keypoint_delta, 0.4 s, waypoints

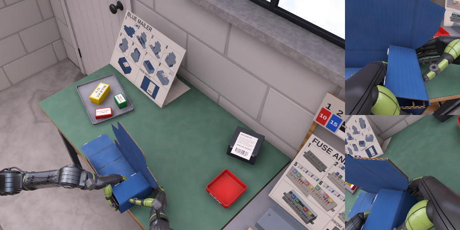R -112 1094 536, -75 36 56, 65 27 71, 86, tips 11 -3 125, 21 96 126, 4 99 126, -12 101 121, -28 96 106. L -181 1130 528, 47 78 -42, -65 -3 -76, 75, tips 15 -2 124, 21 -92 125, 4 -92 125, -12 -93 121, -28 -92 108. Base. Camera 2012, 0 77 64, 100 0 0

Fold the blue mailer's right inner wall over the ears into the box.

R492504500500507505515502509t505496499i500505500m500500500r500499500l500504498 L502507501506498508487502487t503493501i500499500m500500500r496506501l500500500 B500500500
